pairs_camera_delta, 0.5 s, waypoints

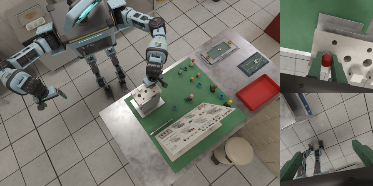R -492 46 988, 6 37 93, -92 39 -10, 110. L 78 -45 1054, 4 36 93, -83 53 -17, 19. Base. Camera 1180, -6 -37 -93

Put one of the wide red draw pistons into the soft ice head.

R: position x=+0 y=+0 z=+0 | L: position x=-1 y=+0 z=+2 rotation rx=+0.0 ry=-0.1 rz=+0.0 grip=+15
